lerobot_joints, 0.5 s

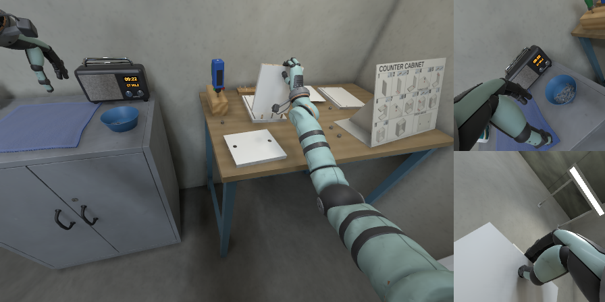R joints 58 31 10 56 5 18 10, 785 -397 231, 100 -5 -6, 6 -5 100, 9, tips 13 30 103, 16 51 105, 4 52 106. L joints 100 53 -48 56 98 -99 51, 703 274 252, 2 0 -100, -100 2 -2, 62, tips 13 -2 105, 18 -77 106, 3 -77 105. Torso joints 194. Base. Head -14 32. Camera 181 -22 439, 70 -20 -68, -24 -97 5
{"right_j1.pos": 58.2, "right_j2.pos": 30.8, "right_j3.pos": 9.8, "right_j4.pos": 56.3, "right_j5.pos": 5.2, "right_j6.pos": 17.8, "right_j7.pos": 9.7, "right_grip.pos": 12, "right_thumb_x.pos": 12.8, "right_thumb_y.pos": 29.5, "right_thumb_z.pos": 103.4, "right_index_x.pos": 16.1, "right_index_y.pos": 51.3, "right_index_z.pos": 104.7, "right_middle_x.pos": 3.6, "right_middle_y.pos": 51.6, "right_middle_z.pos": 105.5, "left_j1.pos": 99.5, "left_j2.pos": 53.4, "left_j3.pos": -47.7, "left_j4.pos": 56.4, "left_j5.pos": 97.7, "left_j6.pos": -98.6, "left_j7.pos": 51.1, "left_grip.pos": 77, "left_thumb_x.pos": 12.9, "left_thumb_y.pos": -1.7, "left_thumb_z.pos": 104.6, "left_index_x.pos": 17.5, "left_index_y.pos": -77.0, "left_index_z.pos": 105.5, "left_middle_x.pos": 3.4, "left_middle_y.pos": -76.5, "left_middle_z.pos": 105.5, "t1.pos": 194.5, "forward.pos": 0.0, "left.pos": 0.0, "turn_left.pos": 0.0, "pan.pos": -14.0, "tilt.pos": 32.3}

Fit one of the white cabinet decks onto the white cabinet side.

{"right_j1.pos": 58.8, "right_j2.pos": 33.7, "right_j3.pos": 5.4, "right_j4.pos": 52.4, "right_j5.pos": 3.3, "right_j6.pos": 23.6, "right_j7.pos": 10.4, "right_grip.pos": 0, "right_thumb_x.pos": 15.8, "right_thumb_y.pos": 54.6, "right_thumb_z.pos": 91.7, "right_index_x.pos": 16.5, "right_index_y.pos": 36.0, "right_index_z.pos": 98.1, "right_middle_x.pos": 3.9, "right_middle_y.pos": 42.7, "right_middle_z.pos": 101.6, "left_j1.pos": 99.5, "left_j2.pos": 53.5, "left_j3.pos": -47.7, "left_j4.pos": 56.6, "left_j5.pos": 97.7, "left_j6.pos": -98.6, "left_j7.pos": 51.1, "left_grip.pos": 78, "left_thumb_x.pos": 13.5, "left_thumb_y.pos": -1.4, "left_thumb_z.pos": 104.5, "left_index_x.pos": 17.6, "left_index_y.pos": -77.2, "left_index_z.pos": 105.5, "left_middle_x.pos": 3.4, "left_middle_y.pos": -76.7, "left_middle_z.pos": 105.5, "t1.pos": 194.6, "forward.pos": -0.1, "left.pos": 0.1, "turn_left.pos": 0.0, "pan.pos": -14.0, "tilt.pos": 32.3}
